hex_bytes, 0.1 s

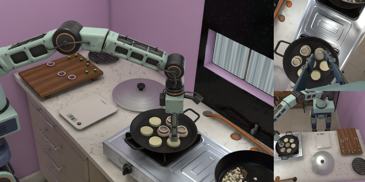R 152 931 1074, 7 100 0, -10 1 -99, 38. Base. Camera 1101, 1 57 82, 100 -2 0

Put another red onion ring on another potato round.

7F780083E800800800B95800800800
